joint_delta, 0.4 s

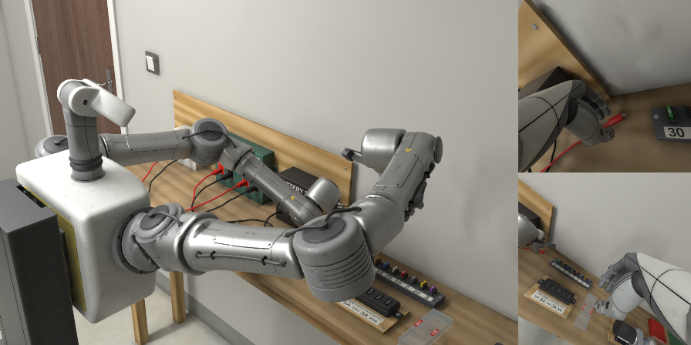R joints 115 106 -103 103 -82 62 -160, 546 -447 1199, 0 0 -100, 100 0 0, 25, tips 15 30 134, 26 71 135, 7 71 135, -11 44 71. L joints 95 4 -103 64 65 -76 120, 734 -139 914, 5 -2 -100, -87 -50 -3, 26, tips 15 -30 134, 25 -72 135, 6 -72 135, -11 -43 71. Torso joints 728. Base. Camera -428 -1021 1859, 62 64 -45, 72 -69 1

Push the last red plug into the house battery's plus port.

R500499500499501500499500t500499500i500500501m500500500r500500500 L491494496479494514495501t500501500i500500501m500500500r500500500 B500500500
